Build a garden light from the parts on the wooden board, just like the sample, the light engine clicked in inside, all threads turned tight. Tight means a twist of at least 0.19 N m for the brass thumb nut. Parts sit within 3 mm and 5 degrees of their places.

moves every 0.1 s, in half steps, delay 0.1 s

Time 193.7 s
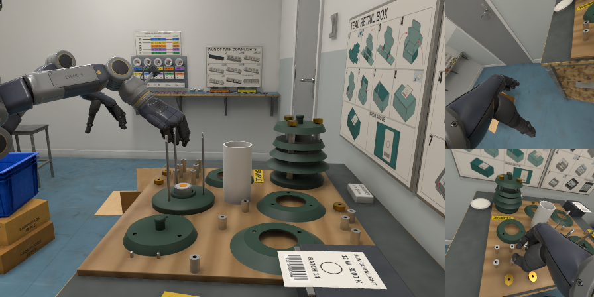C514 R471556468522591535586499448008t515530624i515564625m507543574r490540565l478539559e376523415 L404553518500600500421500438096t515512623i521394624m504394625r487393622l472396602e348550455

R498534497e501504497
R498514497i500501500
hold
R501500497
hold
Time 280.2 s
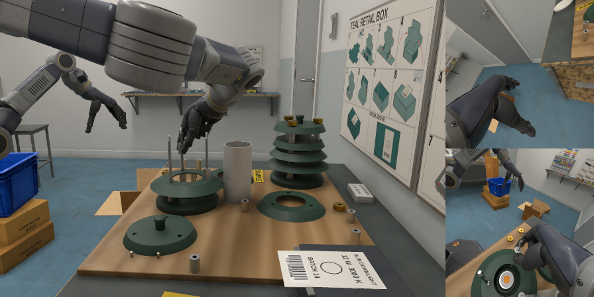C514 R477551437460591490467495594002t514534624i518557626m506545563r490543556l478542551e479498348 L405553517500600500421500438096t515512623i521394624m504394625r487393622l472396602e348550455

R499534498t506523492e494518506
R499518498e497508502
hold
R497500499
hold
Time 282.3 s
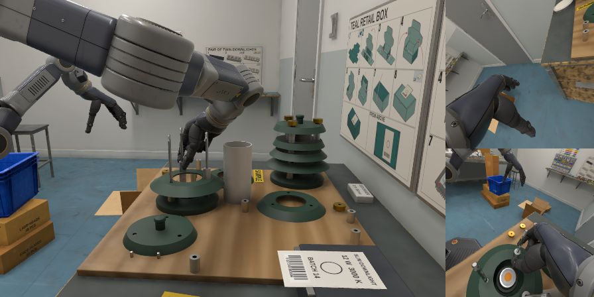C514 R477556437460591490467495594016t515525624i515569626m506543573r490540563l479539559e478501349 L405553517500600500421500438096t515512623i521394624m504394625r487393622l472396602e348550455

R499396498500502500500r500500502e513448491
R501392497e511446491
R521412484500512500500e503454479
R554446462498530501500e490470456
R578478444497544499500e481488446
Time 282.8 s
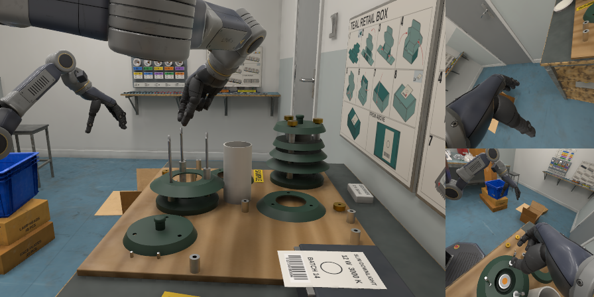C514 R479530436460591492471496596016t515525624i515569626m506543574r490540566l478539560e480488345 L405553517500600500421500438096t515512623i521394624m504394625r487393622l472396602e348550455

R586504438497548499500e476500446
R588518437497548499500e474504450
R586524438496548501500e478502459
R578534444496546501500e478510467
R566556451497540499500e480524477
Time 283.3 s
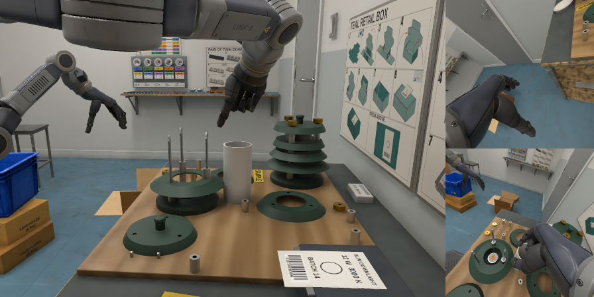C514 R503531420460591508515499599016t515525624i515569626m506543574r490540566l478539560e474487330 L405553517500600500421500438096t515512623i521394624m504394625r487393622l472396602e349550455

R544578469499526498500e487532492
R520596487499512498500
R503602498
R497602502e494552521
R496586501e494544521
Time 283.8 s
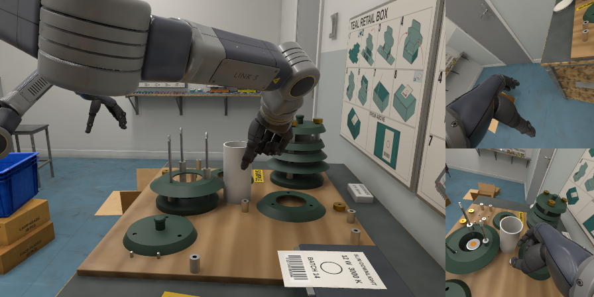C514 R514553413462591515536500593016t515525624i515569626m506543574r490540566l478539560e470498329 L405553517500600500421500438096t515512623i521394624m504394625r487393622l472396602e349550455

R497562499e497530517
R497536499
R497516499
hold
hold
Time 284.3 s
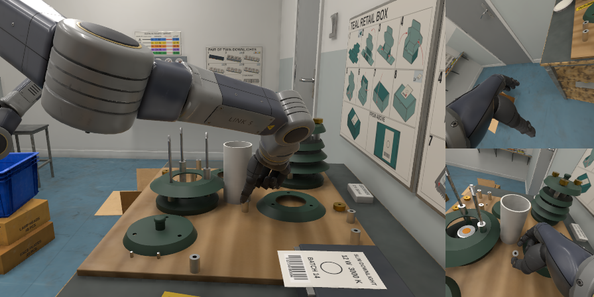C514 R514569413462591514536500593016t515525624i515569626m506543574r490540566l478539560e469505332 L405553517500600500421500438096t515512623i521394624m504394625r487393622l472396602e348550455

hold
hold
R497510502
R496522505
R495524503
R498518501500500500500
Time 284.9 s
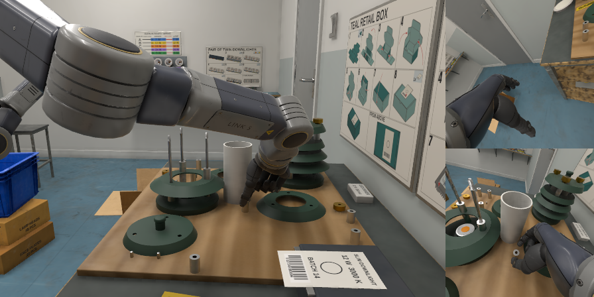C514 R513571414462591514536500593016t515525624i515569626m506543574r490540566l478539560e469507333 L405553517500600500421500438096t515512623i521394624m504394625r487393622l472396602e348550455

R499510498
R497504499
hold
hold
hold
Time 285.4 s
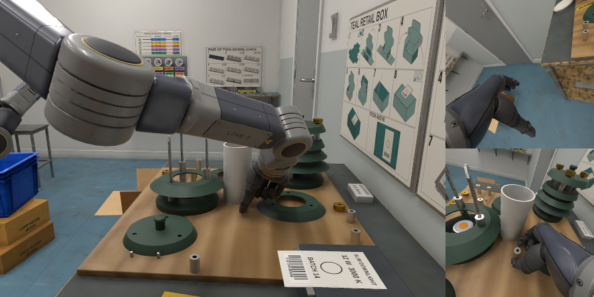C514 R513574414462591514536500593016t515525624i515569626m506543574r490540566l478539560e468508334 L405553517500600500421500438096t515512623i521394624m504394625r487393622l472396602e348550455

Rt500505500i500495500
hold
Rt500505500i500494500
Rt500504500i500494500
Rt500504500i500494500
Rt500504500i501494500
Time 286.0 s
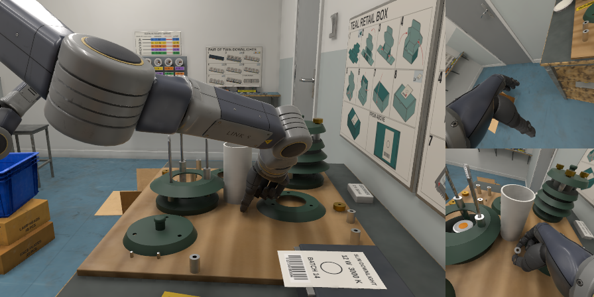C514 R513574414462591514536500593006t515531624i515561626m506543574r490540566l478539560e468508334 L405553517500600500421500438096t515512623i521394624m504394625r487393622l472396602e348550455

Rt500504500i501494500
Rt501503499i501496498l501500499
Rt501508498i501492497m500500498r500501498l501500498
Rt502512496i502489495m500500497r500500497l501500497
R498486501t501512496m500500497r500500497
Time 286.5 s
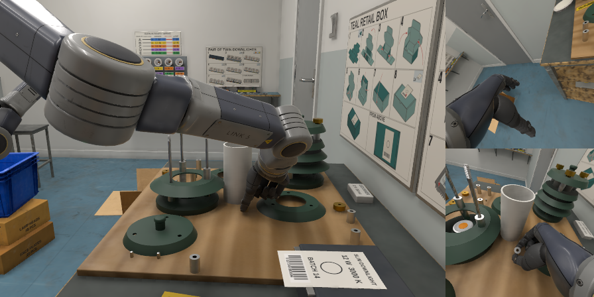C514 R513574414462591514536500593003t515532625i516558625m506543573r490540565l479539559e468508334 L405553517500600500421500438096t515512623i521394624m504394625r487393622l472396602e348550455

R498462501t501512496i502488496m500500497r500500497l501500497
R497434499m500500497r500500497e509466485
R497412499m500500497r500500497l500500498e510452479
R497398499m500500497r500500497l500500498e511446481
R497392499e511446483
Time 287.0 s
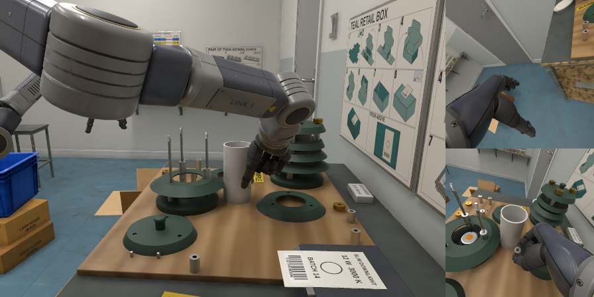C514 R513559414462592514536500593002t515533624i516558625m507544568r490540560l479539555e470501330 L405553517500600500421500438096t515512623i521394624m504394625r487393622l472396602e348550455

R484396501m500500497r500501497l500501498e503448479
R459406503e493454471
R431422505m500500497l500501498e483462463
R411442506e476468461
R402456507m500501498r500501499l500501499e473472463
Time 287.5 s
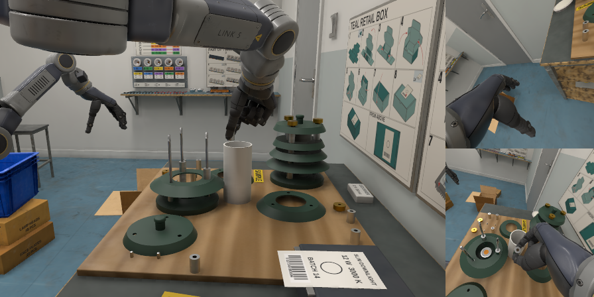C514 R503534415463592514536500593002t515533624i516558625m507544564r490541557l478540552e468488322 L405553517500600500421500438096t515512623i521394624m504394625r487393622l472396602e348550455

R397462508e470478465
R399470507e472476468
R402480507r499502499
R425500506
R463522505
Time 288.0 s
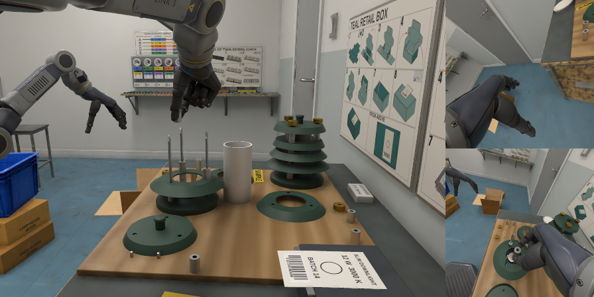C514 R476526416463592514536500593003t515533624i516558625m507545563r490543556l478541551e460481312 L405553517500600500421500438096t515512623i521394624m504394625r487393622l472396602e348550455

R489528502
R497516499
hold
R497500499
hold
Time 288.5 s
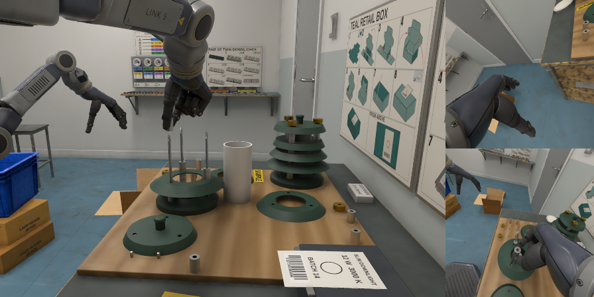C514 R474531417462591514536500593003t515533624i516558625m507545563r490543556l478541551e459483311 L405553517500600500421500438096t515512623i521394624m504394625r487393622l472396602e349550455

hold
hold
R497504499
R496510501
R496510501
R498506501
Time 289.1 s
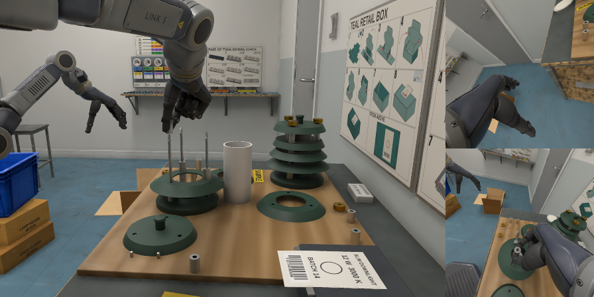C514 R473532417462591514536500593003t515533624i516558625m507545563r490543556l478541551e459484311 L405553517500600500421500438096t515512623i521394624m504394625r487393622l472396602e349550455

R498506501e503496501
R497510499
R497510499t502512496l500501500
R499508498
R497506499
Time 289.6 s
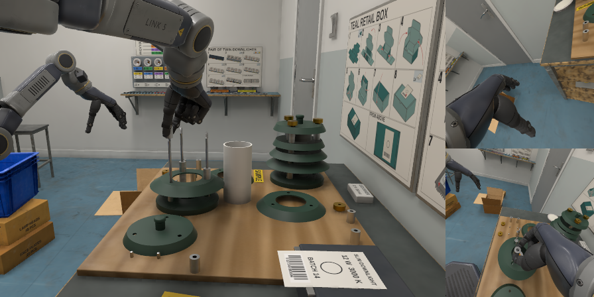C514 R473535417462591514536500593003t515533624i516558626m507545563r490543556l478542551e459484311 L405553517500600500421500438096t515512623i521394624m504394625r487393622l472396602e349551456

hold
hold
hold
hold
R497518499t503517494i503483493r500500501
R497536499t503522492i504478491
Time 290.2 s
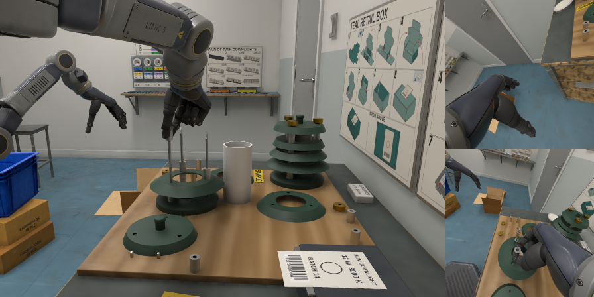C514 R473536417462591514536500593003t515533624i516558626m507545563r490543556l478542551e459485311 L405553517500600500421500438096t515512623i521394624m504394625r487393622l472396602e349551456

R497552499
R497564499t503522492e497532507
R499568498r500500499e497530507
R499566498
R497552499
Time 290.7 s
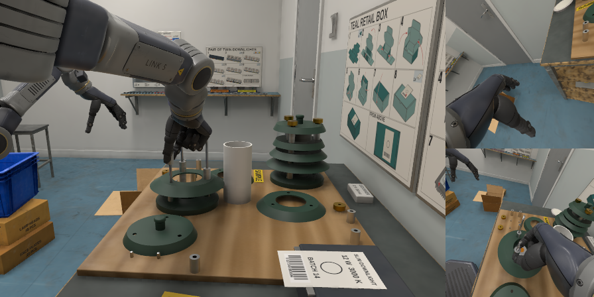C514 R473551417462591515536500593002t516534624i516558626m507545563r490543556l478542551e458493313 L405553517500600500421500438096t515512623i521394624m504394625r487393622l472396602e349550455

R497534499
R497516499
R497504499
hold
hold
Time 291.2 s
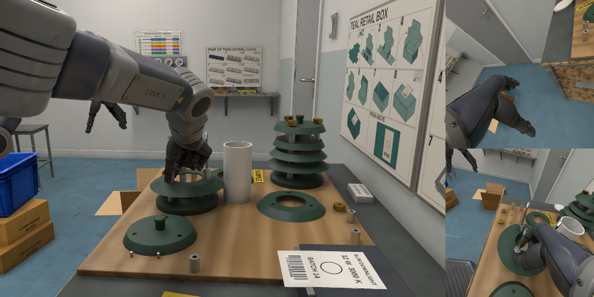C514 R473559417462591514536500593002t516534624i516558626m507545563r490543556l478542551e457498314 L405553517500600500421500438096t515512623i521394624m504394625r487393622l472396602e349550455

R498500501
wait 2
Rt502517494i503483493
Rt501506498i501494498
Rt500499500i500501500
Rt500498500i500502500
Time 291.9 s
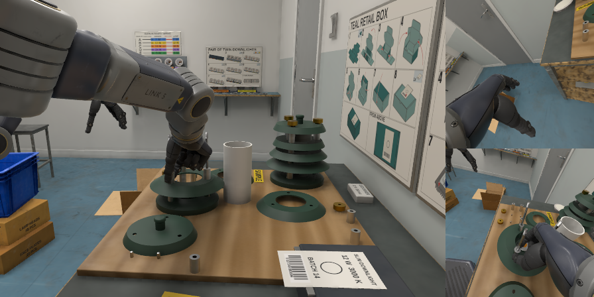C514 R473559417462591514536500593003t516533624i516558626m507545563r490543556l478542551e457498314 L405553517500600500421500438096t515512623i521394624m504394625r487393622l472396602e349550455

Rt500497500i499503500
Rt500496500i499504500
Rt500493500i499509500m500498503r500498504l501498503
Rt500495500i500507500m500499507r500499504l501497504
Rm500500506r500498507l500499503
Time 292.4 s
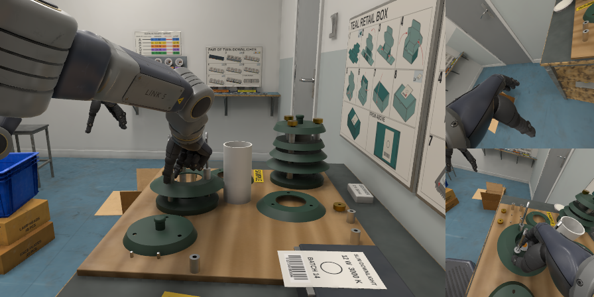C514 R473560417462591514536500593011t516528624i515564626m507544564r490542557l478542552e457498314 L405553517500600500421500438096t515512623i521394624m504394625r487393622l472396602e349550455

Rt499500500m500500503r500500504l500500502
R499496498m500500502r500500503l500500502
R499480498m500500502r500500502
R497462499r500500502l500500502
R496444501m499500502r500500502e508466494
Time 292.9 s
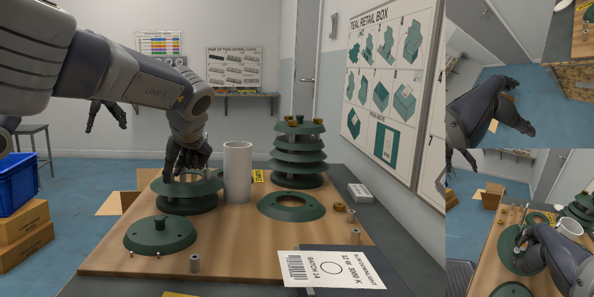C514 R474558417462591515536500593015t515525624i515568626m507543570r490541563l478540556e457497313 L405553517500600500421500438096t515512623i521394624m504394625r487393622l472396602e349550455

R497428499m499500502r500500502l501500502e508458494
R497424499m500500502r500499501e507460496
R497428499m500500502r500499501e506464498
R497444499l500499501e503474498
R497460499e503478498
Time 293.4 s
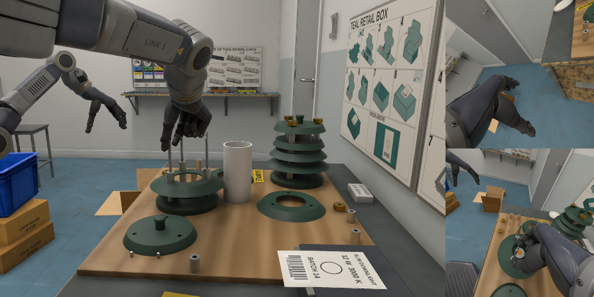C514 R473540417462592514536500593015t515525624i515569626m506543573r490540566l479540559e458487312 L405553517500600500421500438096t515512623i521394624m504394625r487393622l472396602e348550455

R498480501
hold
hold
hold
R497498499
Rt500496501i499505501
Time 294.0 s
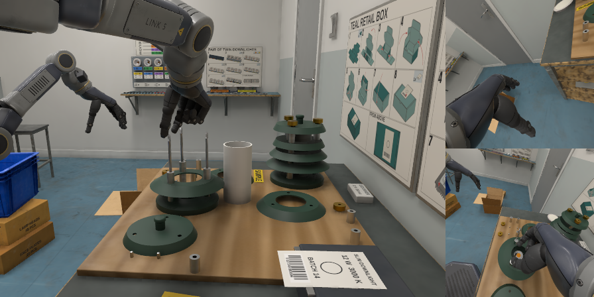C514 R473535417462591514536500593015t515525624i515569626m506543574r490540566l478539559e459484311 L405553517500600500421500438096t515512623i521394624m504394625r487393622l472396602e349550456

Rt500485502i499517501
Rt500472501i499529500
Rt500468498i500529497
Rt501477497i501520497
hold
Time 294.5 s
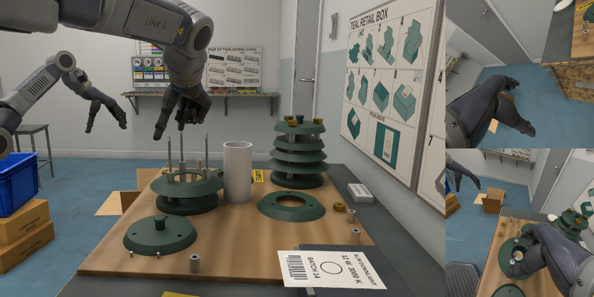C514 R473534417462591514536500593061t515495625i514600625m506543574r490540566l478539559e459484311 L405553517500600500421500438096t515512623i521394624m504394625r487393622l472396602e349550456

Rt500496499
hold
R502500499t500504501i500496501
R520500494499498496500t500512501i500488501
R542502491496496491500t500513501i500488501
R567504489495494484500t500511501i500491499
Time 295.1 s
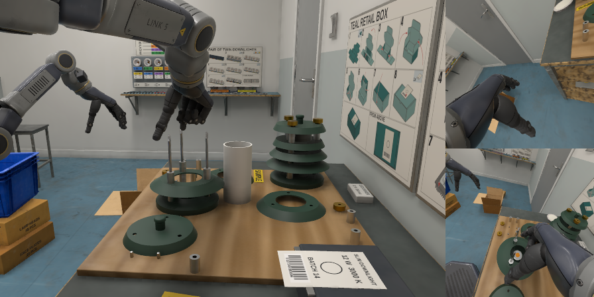C514 R476535416463592514535500594064t515492624i515598626m506543574r490540566l478539559e459484312 L405553517500600500421500438096t515512623i521394624m504394625r487393622l472396602e349551456

R585504484493494478500t500506499i500491489e520496520
R593504484492492477500t500502497i500489484e523490521
R596506482493492476500t500505493i500490484e527492526
R596508482493492476500t500510485i499505505
R598508481493494476500t500511484i499509512
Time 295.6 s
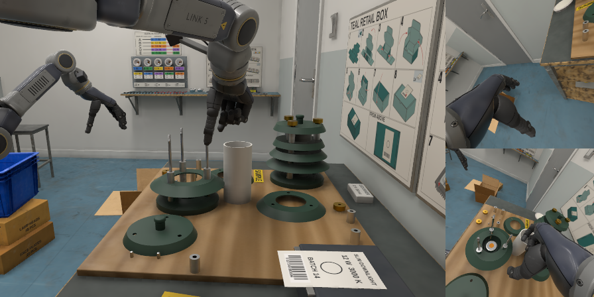C514 R500537412480598507529499596040t516506623i516579611m506543574r490540566l478539559e465484317 L405553517500600500421500438096t515512623i521394624m504394625r487393622l472396602e349551456

R593518482493494476500t500508491i499504507
R589528482495492477500t500500506i502488489m500500499r500500499l501500499e519514528
R584544485496492479500t500495508i501497495m500500501r500500499l501500500e519522533
R575560486496494479500t500501496i500498491r500501500e513534530
R556578490496496483500t500501492i500500494m500500501r500500501l500500501e507548529
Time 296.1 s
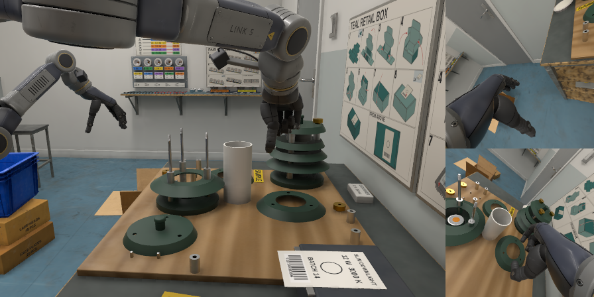C514 R527544407501600501521499598031t516514616i516578613m506543574r490540566l479539559e470487325 L405552517500600500421500438096t515512623i521394624m504394625r487393622l472396602e348550455

R538588492499498488500t500502493e504550528
R519594497500498493500t500502497i501497498e502548528
R506590498499500496500t500503499i500497499m500500499r500500499
R498570501t500508498i501492498m500500497r500500497l500500498
R497546499t500501499i500499500m500501500r500500499l501500500
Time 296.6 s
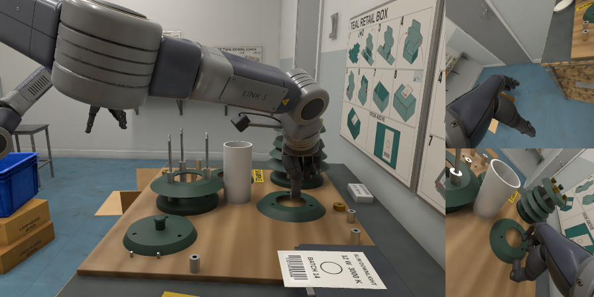C514 R537568406510600500519499598027t516517607i516576607m506543574r490540567l479539560e471501333 L405553517500600500421500438096t515512623i521394624m504394625r487393622l472396602e348550455

R496522501t500499500i500502501m500500501
R496506501r500500501l500500501
R497500499
hold
hold
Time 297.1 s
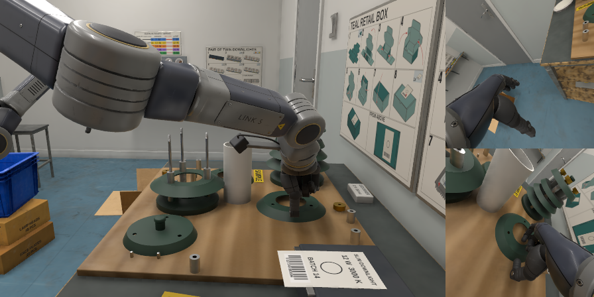C514 R537575406510599499519499598026t516519607i516576608m506543574r490540566l479539560e470505334 L405553517500600500421500438096t515512623i521394624m504394625r487393622l472396602e348550455

R497512502
R497526502
R498528501
R498520501
R497510502
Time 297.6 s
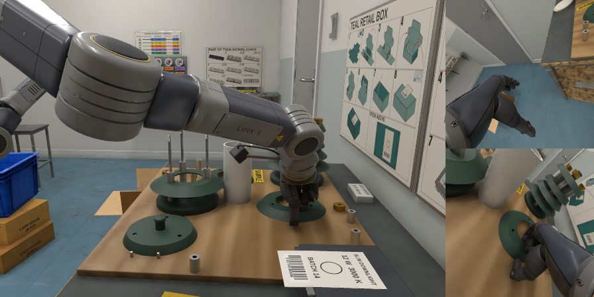C514 R537580406510599500519498598026t516518607i517576607m506543574r490540566l478539560e470508336 L405553517500600500421500438096t515512623i521394624m504394625r487393622l472396602e348550455

hold
hold
hold
R497506499t501505500i500495501
hold
hold
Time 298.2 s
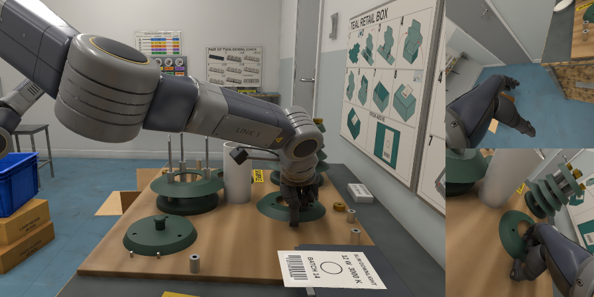C514 R537580406511599500519498598024t516520606i516574607m506543574r490540566l478539560e470508337 L405553517500600500421500438096t515512623i521394624m504394625r487393622l472396602e348550455

Rt500498500i500495500
Ri501495500
hold
Rt500499500i500499500
Rt500503499i500497499m500500498r500500499l500500499
Rm500500497r500500497l501501498
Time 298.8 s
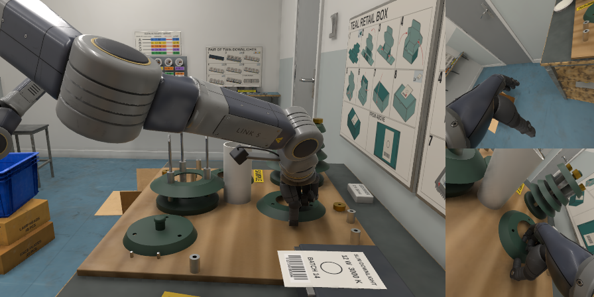C514 R537580407511599500519498598023t516520606i517571607m506543574r490540566l478539560e470508337 L405553517500600500421500438096t515512623i521394624m504394625r487393622l472396602e348550455

R497504495m500500497l501500497
Rt501503500i501496500m500500497r500500497l501500497
R497502499t501503500i501495499m500500497r500500497l500500498
R497500499t501504500i501494499m500500497l500501498
Rt501504500m500500497r500501497l500501498
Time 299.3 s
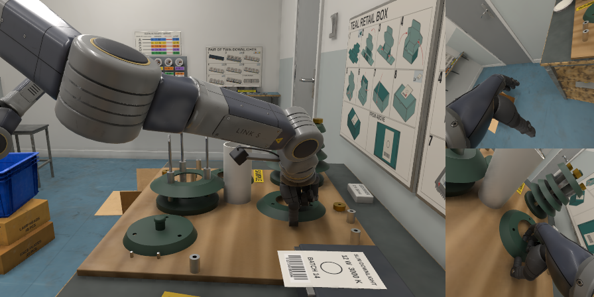C514 R537580406510599500519498598019t516523605i517570607m506543570r490540562l479539556e470508337 L405553517500600500421500438096t515512623i521394624m504394625r487393622l472396602e348550455

Rt500502500i500497500m500500497
Rm500501499r500501499
R497498499
hold
Rt501503500i501497500m500500501
R497490499
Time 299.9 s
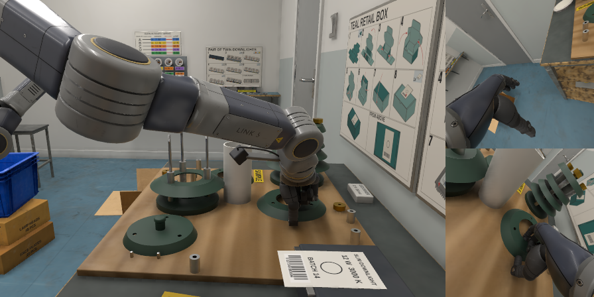C514 R537580406510599499519499598016t516525605i517567607m506544567r490541559l479540554e470508337 L405553517500600500421500438096t515512623i521394624m504394625r487393622l472396602e348550455

R497474499e507480493
R500458500t500503500i500496499
R497448499t500502500i500497499m500500499
R497432499500500500500i500498500
R498414501t500502500i500498500
